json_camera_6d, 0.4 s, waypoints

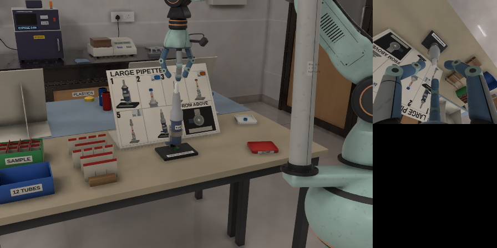R -30 -164 1217, -2 94 35, -80 19 -57, 44, tips 0 -30 147, 26 15 146, -26 15 146. Base. Camera 555, 1 -94 -35
{"arm": {"position": [-0.030, -0.164, 1.217], "rotation": [0.602, 0.289, -0.744, -0.798, 0.195, -0.570], "gripper": 0.044, "thumb": [0.000, -0.030, 0.147], "index": [0.026, 0.015, 0.146], "middle": [-0.026, 0.015, 0.146]}, "base": [0.000, 0.000, 0.000]}

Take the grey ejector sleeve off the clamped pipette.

{"arm": {"position": [-0.033, -0.080, 1.249], "rotation": [0.602, 0.289, -0.744, -0.798, 0.195, -0.570], "gripper": 0.040, "thumb": [0.000, -0.029, 0.147], "index": [0.025, 0.015, 0.146], "middle": [-0.025, 0.015, 0.146]}, "base": [0.000, 0.000, 0.000]}
